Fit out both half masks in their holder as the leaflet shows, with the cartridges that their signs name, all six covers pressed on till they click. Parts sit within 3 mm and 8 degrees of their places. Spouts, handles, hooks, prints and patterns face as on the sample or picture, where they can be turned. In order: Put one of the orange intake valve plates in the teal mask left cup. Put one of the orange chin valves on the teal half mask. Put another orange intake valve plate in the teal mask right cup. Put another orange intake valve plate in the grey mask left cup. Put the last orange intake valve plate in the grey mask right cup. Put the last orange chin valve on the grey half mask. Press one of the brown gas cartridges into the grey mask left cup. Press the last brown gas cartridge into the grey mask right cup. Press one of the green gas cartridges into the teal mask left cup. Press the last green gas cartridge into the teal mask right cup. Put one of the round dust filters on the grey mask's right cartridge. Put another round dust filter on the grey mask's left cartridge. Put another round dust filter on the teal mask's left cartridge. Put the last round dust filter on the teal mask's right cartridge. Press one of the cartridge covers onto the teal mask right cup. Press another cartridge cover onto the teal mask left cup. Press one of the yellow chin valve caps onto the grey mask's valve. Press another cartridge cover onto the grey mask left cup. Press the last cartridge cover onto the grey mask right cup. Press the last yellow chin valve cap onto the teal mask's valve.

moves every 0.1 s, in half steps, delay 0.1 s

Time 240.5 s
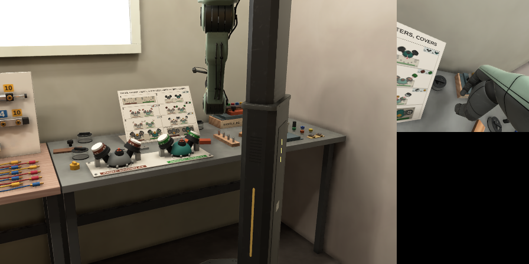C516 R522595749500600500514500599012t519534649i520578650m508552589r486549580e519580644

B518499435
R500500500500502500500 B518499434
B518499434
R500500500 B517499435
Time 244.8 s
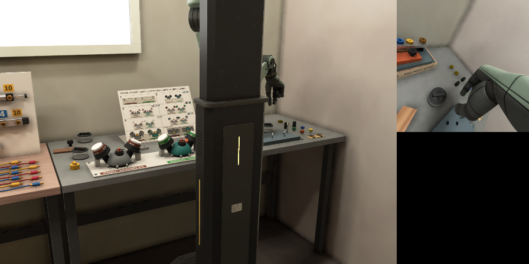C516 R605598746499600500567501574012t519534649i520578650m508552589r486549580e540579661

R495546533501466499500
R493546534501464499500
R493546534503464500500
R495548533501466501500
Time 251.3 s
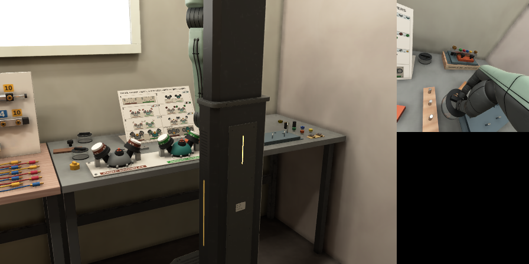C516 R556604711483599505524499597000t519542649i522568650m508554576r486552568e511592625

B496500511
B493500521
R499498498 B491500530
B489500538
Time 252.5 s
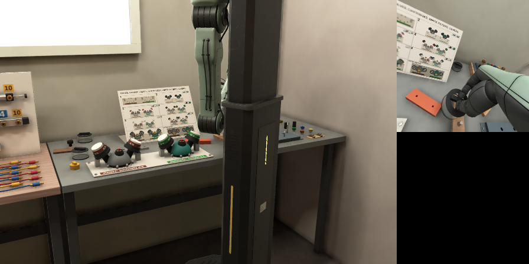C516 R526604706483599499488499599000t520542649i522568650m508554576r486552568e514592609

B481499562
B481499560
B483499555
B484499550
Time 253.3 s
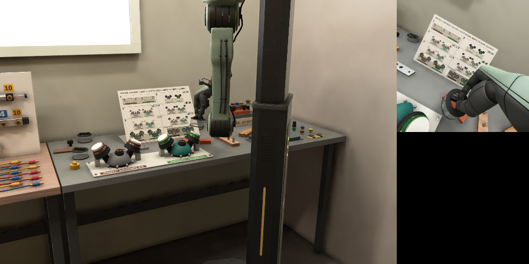C516 R501604692484598493456499590000t520542649i522568650m508554576r486552568e523592597

R500500502 B495500514
R502500502 B498500506
hold
hold
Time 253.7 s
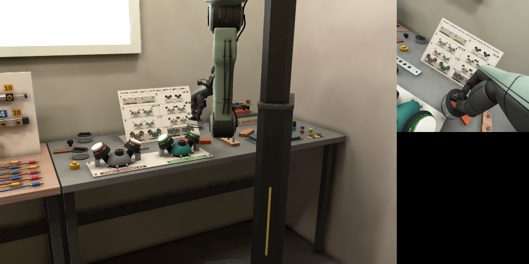C516 R499604689484598492452499587000t520542649i522568650m508554576r486552568e524592595

E499500
E485500
E457500
E423500
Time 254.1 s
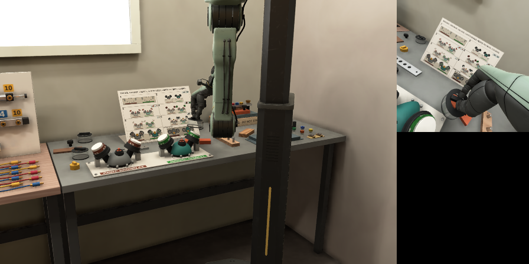C516 R498604689484598492452499587000t520542649i522568650m508554576r486552568e524592596

E394500
E376500
E374500
E389500
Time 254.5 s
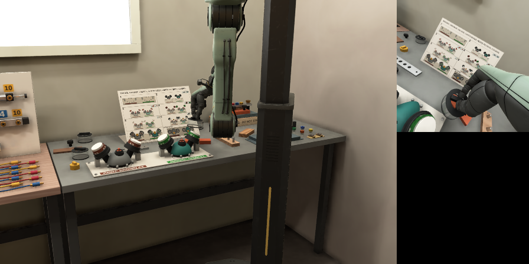C516 R499604689484598492452499587000t520542649i522568650m508554576r486552568e524592596

E417500
hold
hold
hold
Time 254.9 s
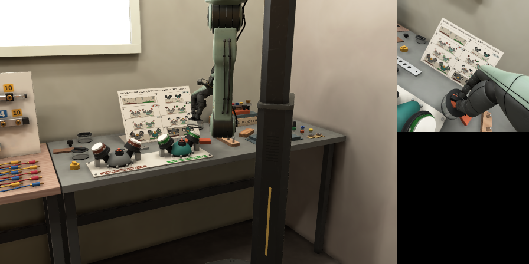C516 R499604689484598492452499587000t520542649i522568650m508554576r486552568e524592596

hold
hold
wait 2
R503490497
R505480494499502501500
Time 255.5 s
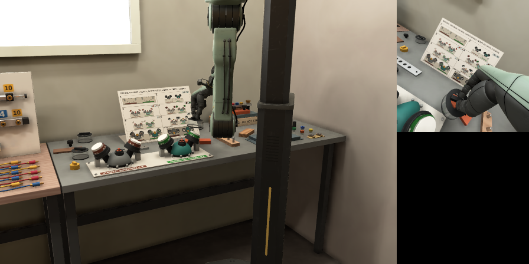C516 R499604689484598492452499587000t520542649i522568650m508554576r486552568e524592596

R511474485496506507500
R517474475491510513500
R521480465487512518500
R524488459485514522500
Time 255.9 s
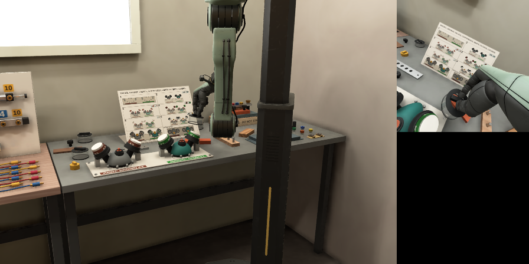C516 R501599686479597490456500590000t520542649i522568650m508554576r486552568e524592596

R525502458483516522500
R524514459483516522500
R515526463484512518500
R510532468488510513500
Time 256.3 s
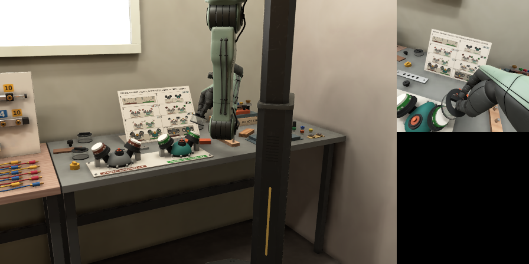C516 R505599677461590482466504594000t520542649i522568650m508554576r486552568e524592589

R500530479493506507500
R495524487
R497514494
hold
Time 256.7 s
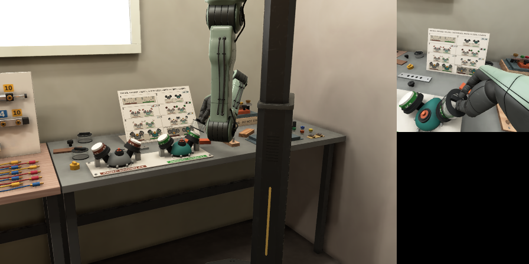C516 R506605671454586479470507595000t520542649i522568650m508554576r486552568e521592581

hold
hold
R496504499499500499500
R493512499
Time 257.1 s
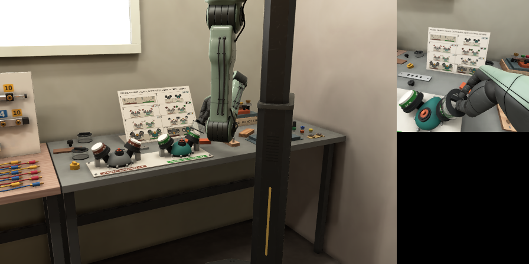C516 R506605671454586479470508595000t520542649i522568650m508554576r486552568e521592581

R490520496
R487524493
R487524493
R490520496
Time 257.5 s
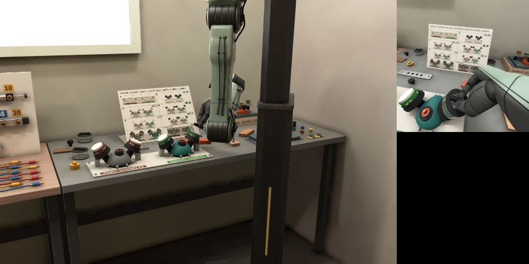C516 R503610670455587478470508595000t520542649i522568650m508554576r486552568e521591578

R490516496
R493516496
R493514499
R491512498
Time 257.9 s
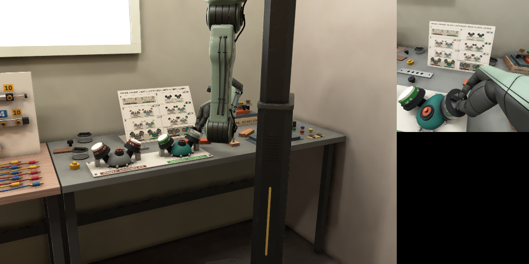C516 R501614669455587478470508595000t520542649i522568650m508554576r486552568e520591575

R493514496
R493516496
R490518493
R487524493
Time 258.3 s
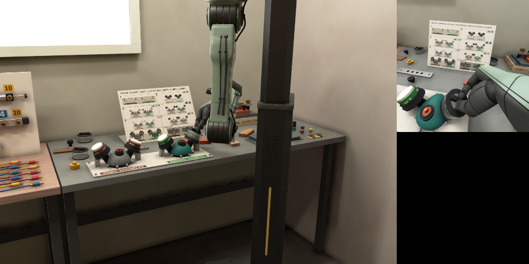C516 R500615669454587479471508595000t520541649i523567650m508554576r486552568e520591574

R487524493
R485526492
hold
R485524492
R490518493
R493510496
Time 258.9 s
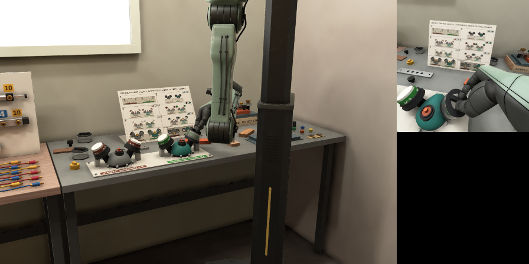C516 R500616669454586479470508595000t520541649i523567650m508554576r486552568e520591574

R497504497
R500498497
hold
hold
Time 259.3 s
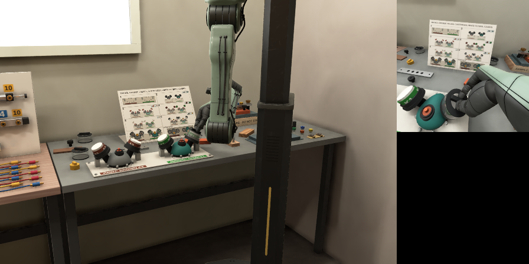C516 R500615669455586478470508595000t520541649i522568650m508554576r486552568e520591574

R500498500t500506498i500494498
Rt500502499i500498499
Rt500499500i500501500
hold
R501496501i500501500
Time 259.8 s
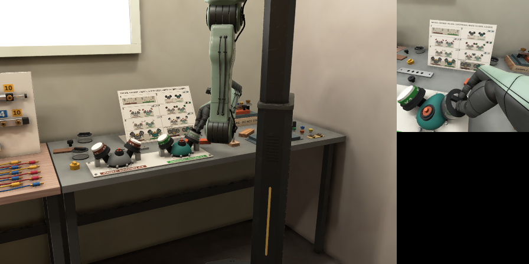C516 R500615669455587478470508595001t519541649i522568650m508554576r486552568e520591574

R501494501t500499500
R506488503t501497500i500503500
R512482511t501499500m500500502r500499503
R516482533t500496500i499506500m500498508r500498507
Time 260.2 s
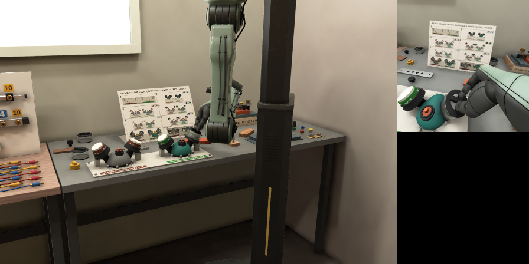C516 R501614669455587478470508595003t519540649i522569650m508554576r486552568e520591575

R515486557t500495500i499507500m500499505r500497508
R514494583500502494500t500496500i499505500m500499508r500498507
R511502600501504490500i499503500m500500506r500499505
R510504604504504487500m500500506
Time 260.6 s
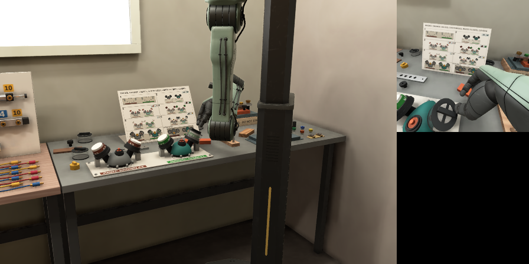C516 R504611682456587479471509595012t520534649i521577650m508553583r486549576e524592588

R509506606508506483500r500500502
R508506607509508481500m500500502
R507508604508508480500
R507508604508508480500
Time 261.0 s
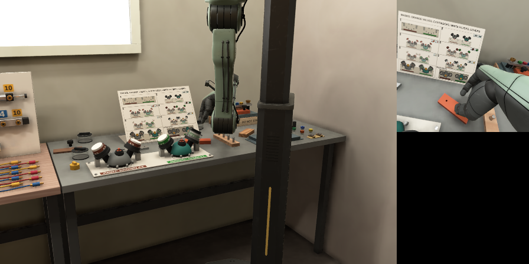C516 R507612706466592483476509597013t520534649i521579650m508553589r486548579e527590608

R509508606509508481500
R507508607509506481500
R507508604509506481500
R507508604510508480500
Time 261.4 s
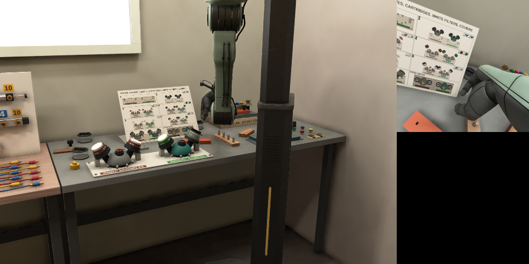C516 R509614726477596488481508598013t520534649i521579650m508552589r486548580e526585626

R507508604510508480500
R507510604511508483500
R507510604511508483500
R508512597508506486500
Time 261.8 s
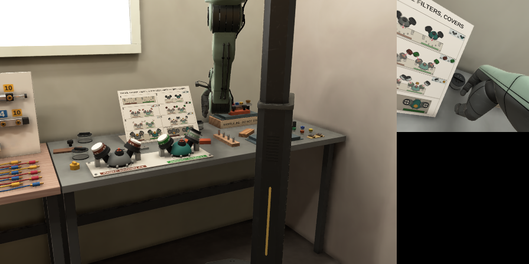C516 R511616753491599495488504599013t520534649i521579650m508552589r486548580e524577643

R508514589507504490500
R507518575507502493500
R505522559
R505524539
